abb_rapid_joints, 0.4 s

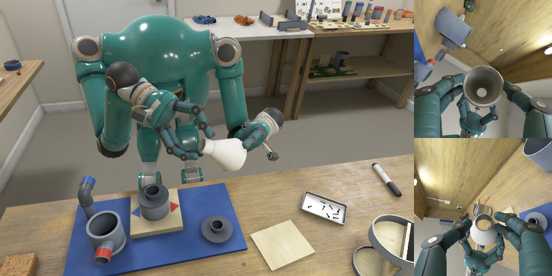R joints 81 1 -4 110 25 -88 155, 600 90 268, 63 69 -36, 7 -51 -86, 38, tips 0 -28 145, 12 27 146, -12 27 146. L joints 46 13 22 123 -115 56 0, 591 167 224, 76 -63 16, 25 51 82, 65, tips 0 42 145, 12 -39 146, -12 -41 146. Torso joints 349. Base. Camera 1040 42 612, -79 11 -60, 13 99 1
T_ROB_R: MoveAbsJ [81.4,1.5,-3.9,110.2,24.9,-88.4,154.7], vmax, fine, tool0;
T_ROB_R: g_MoveTo 37.6;
T_ROB_R: Set_thumb [0.0,-27.7,145.3];
T_ROB_R: Set_index [11.5,27.5,146.5];
T_ROB_R: Set_middle [-11.5,26.6,146.3];
T_ROB_L: MoveAbsJ [46.3,12.6,22.1,122.7,-114.9,56.1,0.3], vmax, fine, tool0;
T_ROB_L: g_MoveTo 64.7;
T_ROB_L: Set_thumb [0.0,41.6,145.3];
T_ROB_L: Set_index [11.5,-39.1,146.5];
T_ROB_L: Set_middle [-11.5,-41.3,146.4];
Set_torso [349.3];
Set_base [0.0,0.0,0.0];

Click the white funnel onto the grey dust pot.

T_ROB_R: MoveAbsJ [85.6,7.7,1.8,109.6,32.9,-96.6,150.2], vmax, fine, tool0;
T_ROB_R: g_MoveTo 88.5;
T_ROB_R: Set_thumb [0.0,-53.8,145.4];
T_ROB_R: Set_index [11.5,52.5,146.7];
T_ROB_R: Set_middle [-11.5,52.6,146.5];
T_ROB_L: MoveAbsJ [47.4,16.8,22.0,121.5,-112.7,59.0,-0.9], vmax, fine, tool0;
T_ROB_L: g_MoveTo 49.7;
T_ROB_L: Set_thumb [0.0,24.6,142.5];
T_ROB_L: Set_index [11.5,-25.7,144.6];
T_ROB_L: Set_middle [-11.5,-26.9,144.6];
